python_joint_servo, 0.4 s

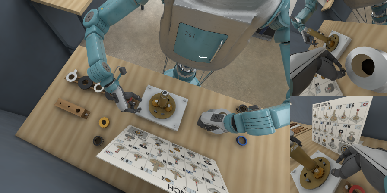R joints 50 52 -47 104 89 -58 35, 475 -146 97, -37 62 -69, 93 31 -21, 13, tips 15 27 124, 16 67 125, 6 44 74. L joints 57 42 -49 109 79 -82 -48, 458 157 84, 20 13 -97, 12 98 15, 5, tips 15 -32 125, 15 -62 125, 6 -44 71. Torso joints 297. Base. Camera 643 -20 725, -32 -17 -93, -39 92 -4
right.servo_j([0.871, 0.905, -0.820, 1.809, 1.555, -1.007, 0.610])
right.gripper.move(0.013)
right.move_thumb(0.015, 0.027, 0.124)
right.move_index(0.016, 0.067, 0.125)
right.move_middle(0.006, 0.044, 0.074)
left.servo_j([0.995, 0.734, -0.849, 1.903, 1.372, -1.439, -0.836])
left.gripper.move(0.005)
left.move_thumb(0.015, -0.032, 0.125)
left.move_index(0.015, -0.062, 0.125)
left.move_middle(0.006, -0.044, 0.071)
torso.move(0.297)
base.move(0.000, 0.000, 0.000)

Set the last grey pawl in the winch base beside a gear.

right.gripper.move(0.014)
right.move_index(0.015, 0.066, 0.125)
left.servo_j([1.127, 0.423, -1.020, 1.921, 1.317, -1.585, -0.803])
left.gripper.move(0.000)
left.move_thumb(0.015, -0.035, 0.124)
left.move_index(0.016, -0.059, 0.125)
